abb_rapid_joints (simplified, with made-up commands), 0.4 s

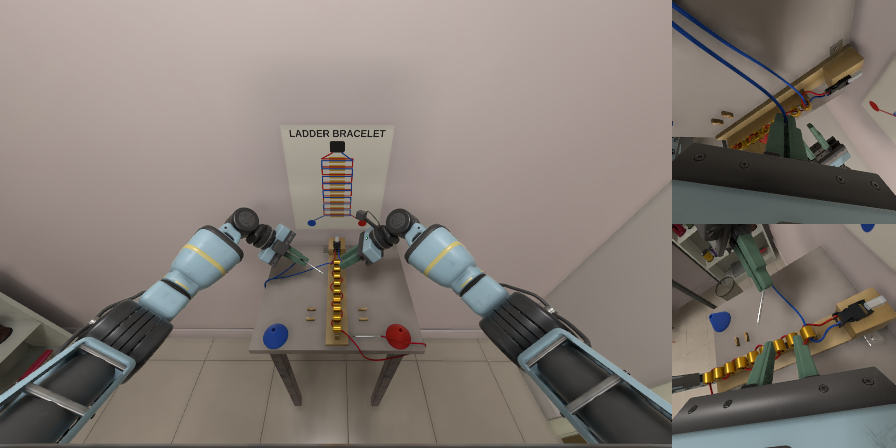R joints 68 13 -48 58 85 -72 -52, 584 -26 99, 0 72 -70, 97 -17 -17, 26. L joints 66 18 -41 57 84 -78 59, 589 100 96, 0 -71 -70, 67 -52 53, 3. Torso joints 488. Base. Head 0 40. Camera 137 0 620, 77 0 -64, 0 -100 0
T_ROB_R: MoveAbsJ [68.2,13.5,-48.5,57.5,85.0,-71.6,-52.3], v10, fine, tool0;
T_ROB_R: g_MoveTo 26.4;
T_ROB_L: MoveAbsJ [65.8,18.4,-41.1,57.2,84.5,-78.1,59.2], v10, fine, tool0;
T_ROB_L: g_MoveTo 3.5;
Set_torso [487.6];
Set_base [0.0,0.0,0.0];
Set_head [0.0,40.1];

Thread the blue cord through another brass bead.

T_ROB_R: MoveAbsJ [67.4,12.9,-47.7,49.9,86.3,-71.2,-72.2], v150, fine, tool0;
T_ROB_L: MoveAbsJ [65.6,16.9,-42.1,52.2,84.7,-76.2,86.2], v80, fine, tool0;
T_ROB_L: g_MoveTo 0.0;
